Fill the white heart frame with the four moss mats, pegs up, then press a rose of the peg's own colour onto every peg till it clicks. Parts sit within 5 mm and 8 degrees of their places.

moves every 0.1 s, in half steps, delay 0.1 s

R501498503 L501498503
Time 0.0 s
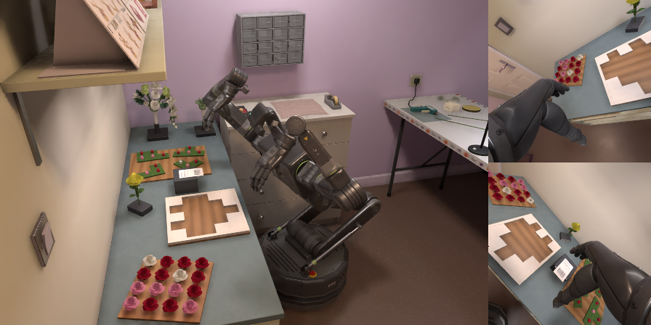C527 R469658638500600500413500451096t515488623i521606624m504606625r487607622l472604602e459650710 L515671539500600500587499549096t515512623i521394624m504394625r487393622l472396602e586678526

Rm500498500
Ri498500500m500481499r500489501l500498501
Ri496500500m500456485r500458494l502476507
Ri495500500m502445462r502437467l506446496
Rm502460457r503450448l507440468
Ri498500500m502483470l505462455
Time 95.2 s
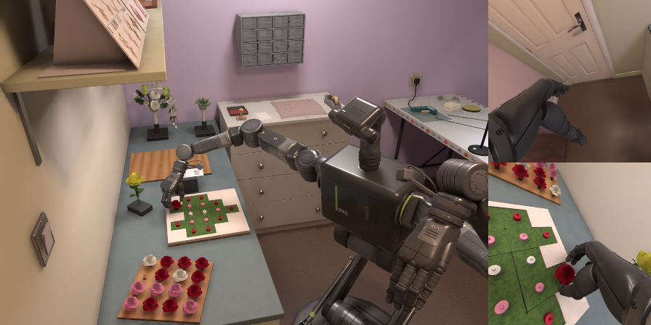C527 R419726588501600501439501421052t515512625i524579625m506580625r490540563l478539557e506658616 L574635383500600500575500567096t515512623i521394624m504394625r487393622l472396602e641647388

R503480499r500500502l500500502
R504460497t500501500
R504436484
R504426463500502500500
R505444432500504500500
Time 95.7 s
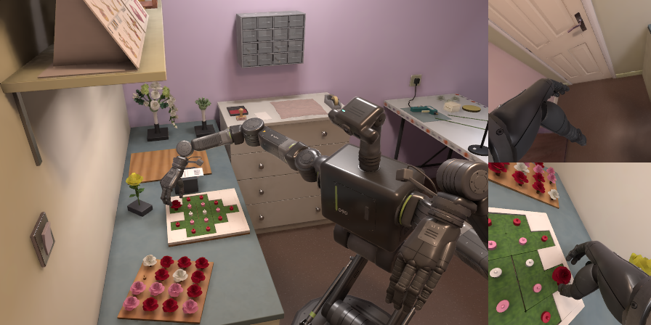C527 R420721588501600501439501421052t515513625i524580625m506580625r490540565l478539559e507657617 L574635383500600500575500567096t515512623i521394624m504394625r487393622l472396602e641647388

R508472404500506500500
R509492389
R509498385497504501500
R509498385497504501500
R511496386499506502500
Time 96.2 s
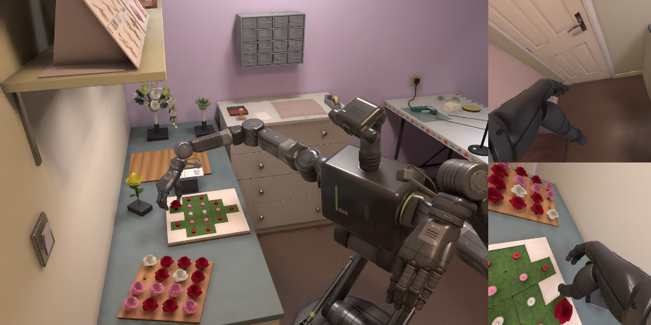C527 R421712568501600501436501423052t515513625i524580625m506580625r490540566l478539559e505657615 L574635383500600500575500567096t515512623i521394624m504394625r487393622l472396602e641647388

R511496386
R510498388500504500500
R510498388498504499500
R509496389497506501500
R510496388499506502500
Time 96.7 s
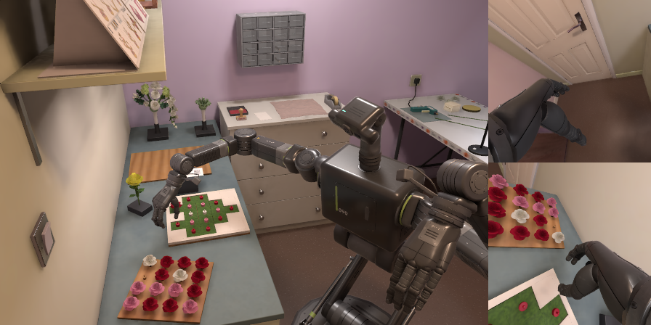C527 R423712537500600501433501426052t515513625i524580625m506580625r490540566l478539559e496665607 L574635383500600500575500567096t515512623i521394624m504394625r487393622l472396602e641647388

R510498388
R511506390500504500500e459530433
R510516401500504500500
R507528431499504502500
R505536464
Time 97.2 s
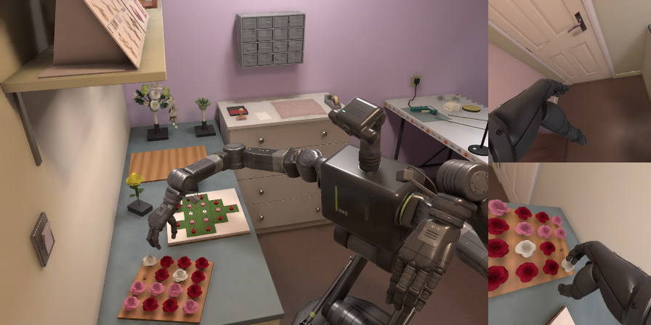C527 R424713511500600500430500428052t515513625i524580625m506580625r490540566l478539559e485673591 L574635382500600500575500567096t515512623i521394624m504394625r487393622l472396602e641647388

R503528490
hold
hold
hold
hold
hold
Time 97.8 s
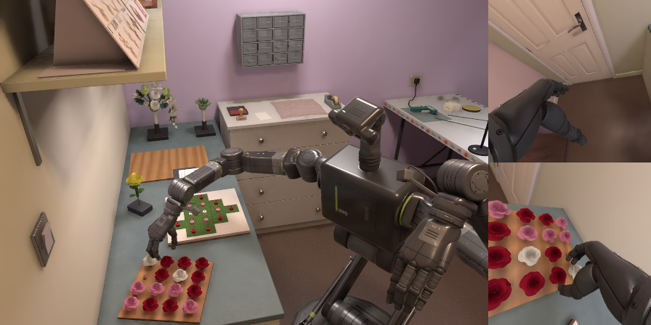C527 R425719504499600500429499429052t515513625i524580625m506580625r490540566l478539559e484676588 L574635382500600500575500567096t515512623i521394624m504394625r487393622l472396602e641647388

R503498504
hold
hold
hold
R504504502496500503500
R505510503493500505500
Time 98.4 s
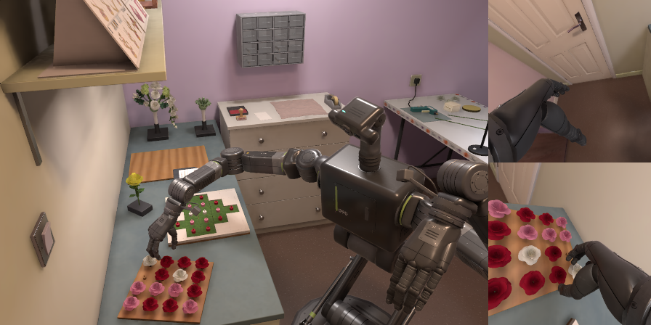C527 R425719505499600500429499429052t515513625i524580625m506580625r490540566l478539559e484676588 L574635382500600500575500567096t515512623i521394624m504394625r487393622l472396602e641647388

R507520504488500510500
R505524503486500513500
R506526501490500510500
R503522499494500506500t500503500i500497500m500498500
R501520498496500503500t500505500i500495500m500495500
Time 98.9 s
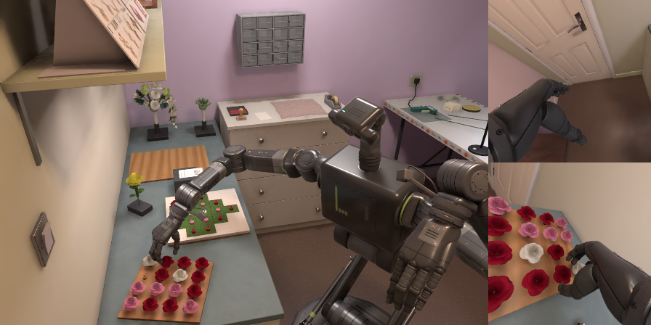C527 R426725505491599491430488430052t515513625i524580625m506580625r490540566l478539559e487676593 L574635383500600500575500567096t515512623i521394624m504394625r487393622l472396602e641647388

R498516499t500505500i500495500
R500508500t500505500i500495500m500495500
Rt500504500i500495500m500495500
Rt500504500i500495500m500495500
Rt500504500i500495500m500495500
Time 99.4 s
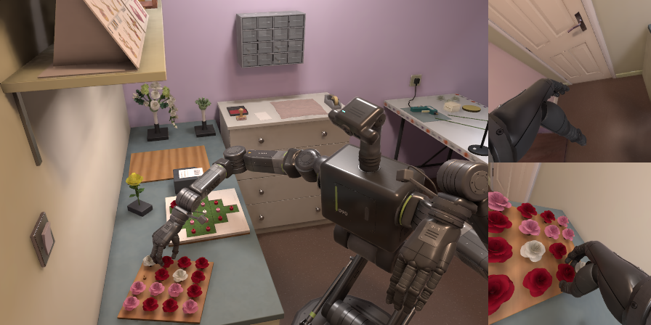C527 R425728504491599490430486430037t515520625i524572625m506572625r490540566l478539559e487677593 L574635382500600500575500567096t515512623i521394624m504394625r487393622l472396602e641647388

Rt500501500i500499500m501500500
Rt500506498i500498499m500499499
Rt501512498i499496499m500497499r500500497l501500498
R502490501t501514497i499494499m499494498
R502474501r500500497l501501497
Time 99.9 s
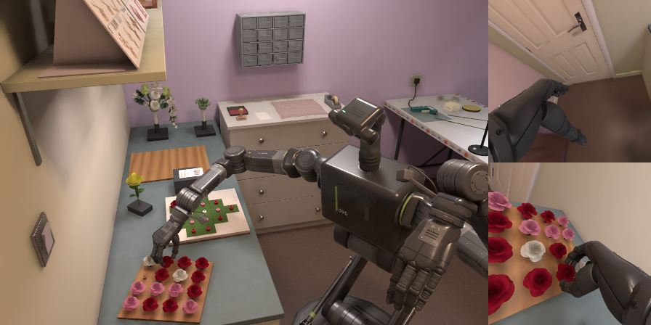C527 R425728504491599490430486430034t515522624i524571625m507571625r490540564l479539558e487677593 L574635382500600500575500567096t515512623i521394624m504394625r487393622l472396602e641647388

R503446504i499492498m500493498r500500497l501501497
R502422510
R502420535500498500500r500500497l500500498
R505444571i500493499r500500497l500500498
R505472600500496500500
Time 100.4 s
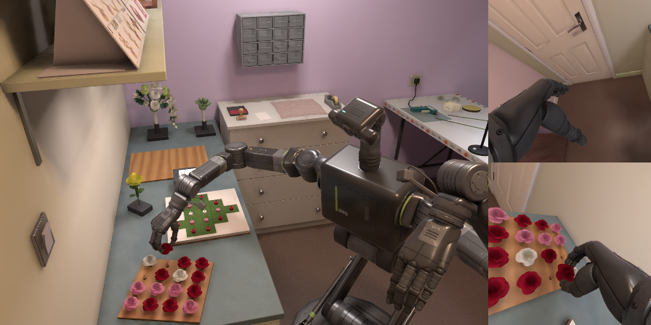C527 R425714509491599490431486429033t515522624i523570625m507571625r490540560l479540554e488673596 L574635382500600500575500567096t515512623i521394624m504394625r487393622l472396602e641647388

R506490612500496500500t501513498r500501498l500501498
R507496615500496500500
R508498613500496500500
R508498613500496500500r500501499l500501499
R506498612500496500500e556460544
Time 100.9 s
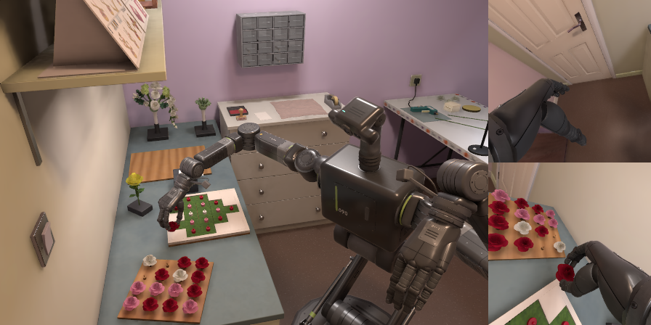C527 R427712536491599490433486427033t515522625i524570625m507571625r490541557l479541552e501660612 L574635383500600500575500567096t515512623i521394624m504394625r487393622l472396602e641647388

R507498615500496500500e553468537
R507498610500496500500r499501499
R506498612500496500500
R506498612500496500500
R507496610500496500500
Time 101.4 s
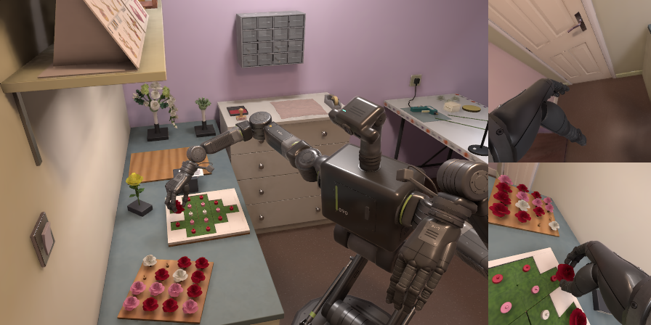C527 R428712565491599489435486425033t515522625i524570625m507571625r490542556l478542551e514652621 L574635383500600500575500567096t515512623i521394624m504394625r487393622l472396602e641646388

R509498611500496500500
R507498610500496500500
R506498612502496501500
R507504610503496499500
R507516601503496499500
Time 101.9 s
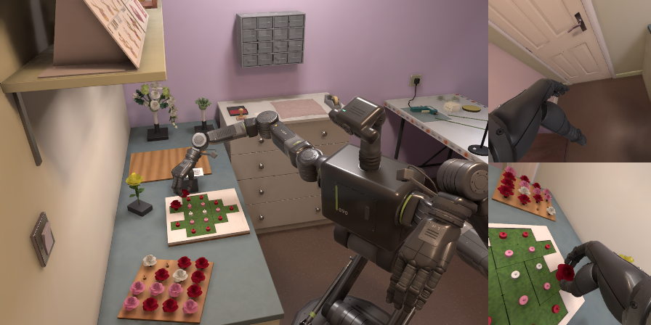C527 R430712593491599489438485423033t515522625i524570625m507571625r490542556l478542551e522653625 L574635383500600500575500567096t515512623i521394624m504394625r487393622l472396602e641646388

R505530580501496498500
R503542545t502513497r500501499
R501538514
R502520501502500501500
hold
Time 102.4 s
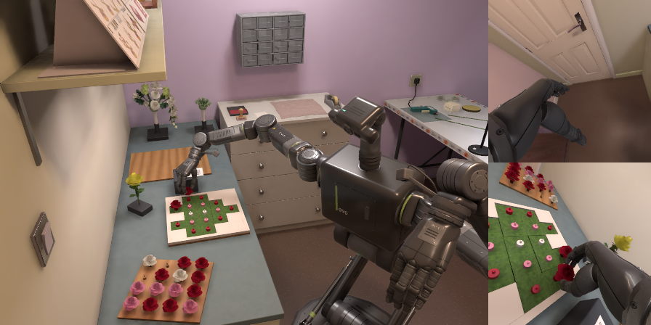C527 R431721607492599488439486422033t516522624i524570625m507571625r490543556l478542551e521657625 L574635383500600500575500567096t515512623i521394624m504394625r487393622l472396602e641646388

hold
hold
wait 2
R500498496
hold
hold
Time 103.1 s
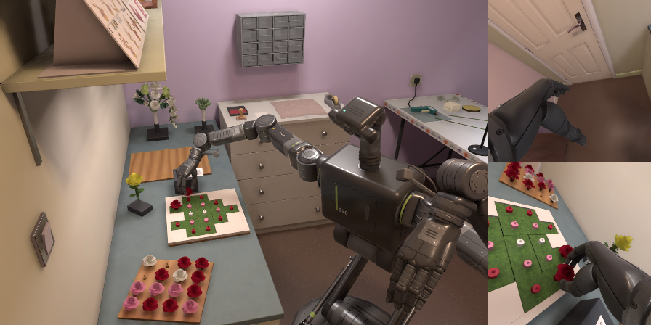C527 R431721607492599489439486422033t516522624i524570625m507570625r490543556l478542551e521657625 L574635383500600500575500567096t515512623i521394624m504394625r487393622l472396602e641646388

hold
R501504498t502516496i499492498m499493498e502512501
R503510499t502520495i498489497m499491497e504518502
R503516499e502516501
R503518499t502521494i499488497m500490497e497516501
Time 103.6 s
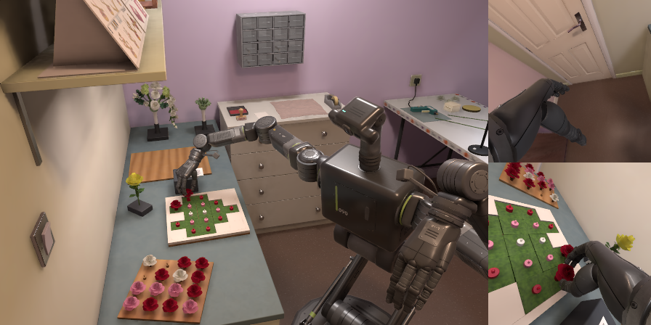C527 R431722607492599489439486422033t516522624i524570625m506570625r490543556l478542551e521659625 L574635383500600500575500567096t515512623i521394624m504394625r487393622l472396602e641647388

R501520498e498512499
R501520498
R502520501
R501524498
R500524500
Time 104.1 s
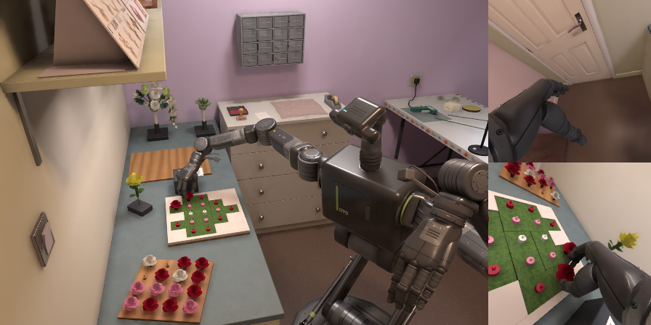C527 R431726607491599488439485422033t516522624i524570625m506570625r490543556l478542551e521661625 L575635383500600500575500567096t515512623i521394624m504394625r487393622l472396602e641646388

R500524500
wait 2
R500514500t501520496i498491498m500491498
R500506500t501518496
R500496500t501517497i499492499m500492498
R500490500t501516497
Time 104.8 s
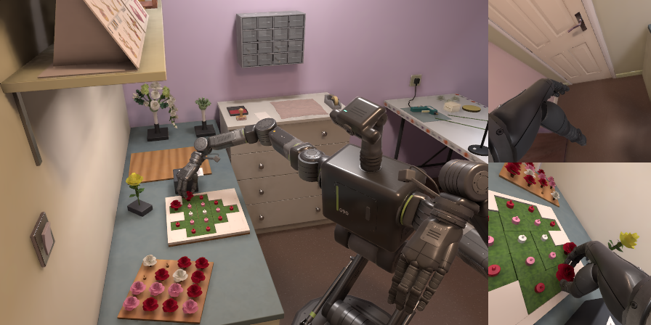C527 R431726606491599489439486422033t515522624i524570625m506570625r490543556l478542551e521661625 L575635383500600500575500567096t515512623i521394624m504394625r487393622l472396602e641647388

R500490500
Rt500515497m499493498
R503494499
Rm500494498
hold
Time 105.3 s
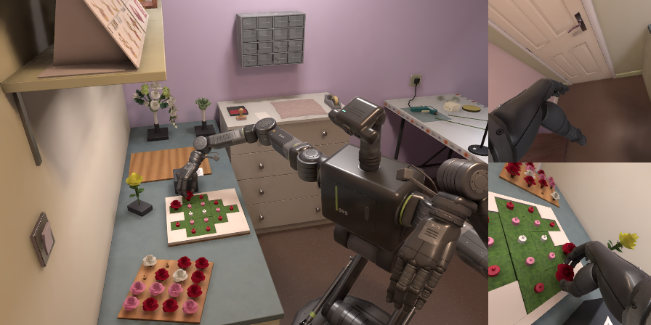C527 R431725607492599489439486422033t516522624i524570626m506570625r490543556l478542551e521661625 L575635383500600500575500567096t515512623i521394624m504394625r487393622l472396602e641647388

Rt500514497i499493498
hold
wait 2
R502502501
R502506501t500511498i499494499m500495499
Rt500504500i500498500m500498500
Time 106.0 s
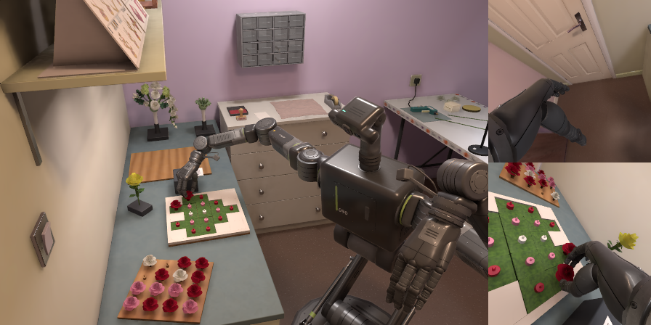C527 R431725607491599489439486422033t516522624i524570625m507570625r490543556l478542551e521661626 L574635383500600500575500567096t515512623i521394624m504394625r487393622l472396602e641647388

R501496498t500499500i500501500m500501500
R501480498t500499500i500501500m500501500
R500462496t500498500i500502500m500502500
R497438480t500498500i500503500m500503500r500500501
R496428457501500498500t499493500i500508500m500508500r500499502l500498504
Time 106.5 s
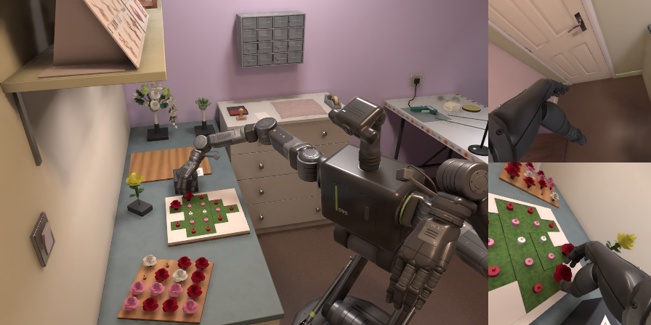C527 R431723607491599489439486422035t516521625i524571626m507571625r490543556l478542551e522660626 L574635383500600500575500567096t515512623i521394624m504394625r487393622l472396602e641647388

R489444424501502498500m500508500r500498506l500499503
R483474400502504496500r500499504l501498506
R480494385r500499506l501499504
R480498385503502499500r500499505l501499504
R481498383503502499500i499501500
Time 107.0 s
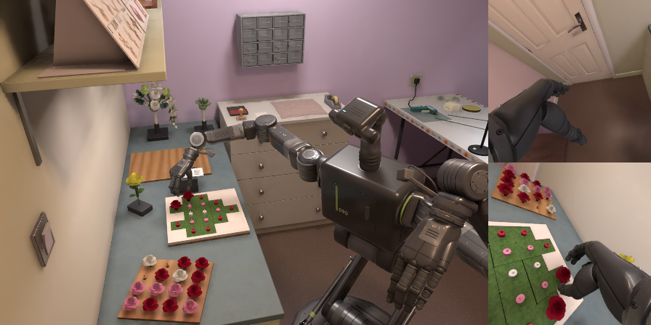C527 R428712588493599490438488423051t515514625i524579626m507580626r490541562l479539557e519656624 L575635383500600500575500567096t515512623i521394624m504394625r487393622l472396602e641647388

R481498383504504497500r500500502
R483498384
R482496386501504498500
R482496386501504498500
R481498383503504499500
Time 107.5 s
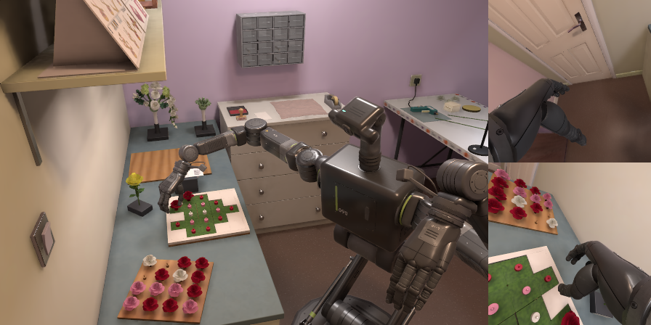C527 R422712559495600493436491424052t515513625i523580626m507580626r490540566l479539559e507658617 L574635383500600500575500567096t515512623i521394624m504394625r487393622l472396602e641647388

R482498386503502499500
R483496384503502499500
R482496386501504498500
R482496386501504498500e443522424
R481498388503504499500
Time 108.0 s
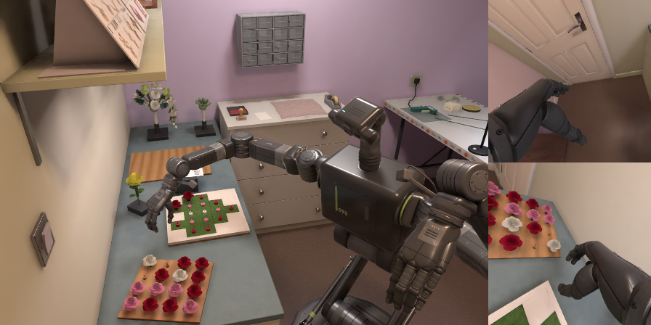C527 R417712530497600495433494426052t515513625i523580626m507580626r490540566l479539559e492666602 L574635383500600500575500567096t515512623i521394624m504394625r487393622l472396602e641647388

R482496386503504499500
R483496384503504499500
R483496387503502499500
R482496386503502499500
R481500388503504499500
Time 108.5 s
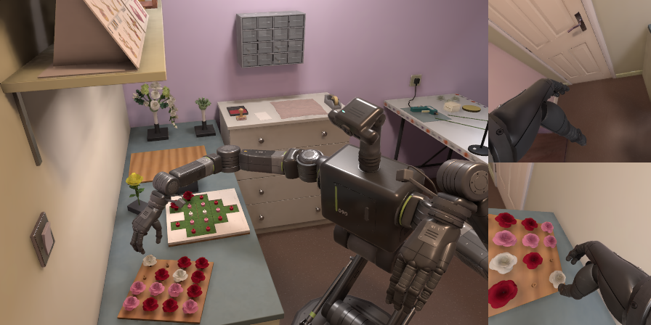C527 R411712502498600497431497427052t515513625i523580626m507580626r490540566l479539559e480670580 L574635382500600500575500567096t515512623i521394624m504394625r487393622l472396602e641647388

R482504390503504499500
R486514399503502499500e487498389
R490528429
R496536461500502500500
R498530490
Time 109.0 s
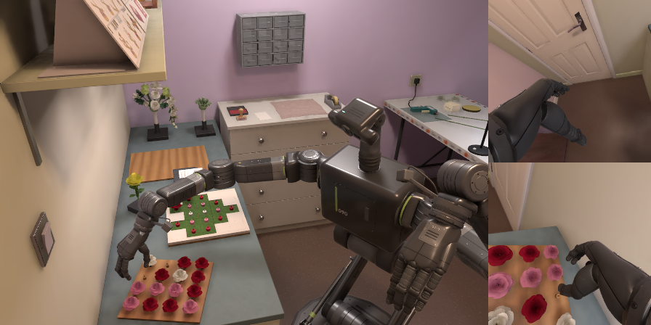C527 R407715476500600500430500429052t515513625i523580626m507580626r490540566l479539559e475671553 L574635382500600500575500567096t515512623i521394624m504394625r487393622l472396602e641647388

hold
hold
hold
hold
R500510500498500504500
R498524499497500505500
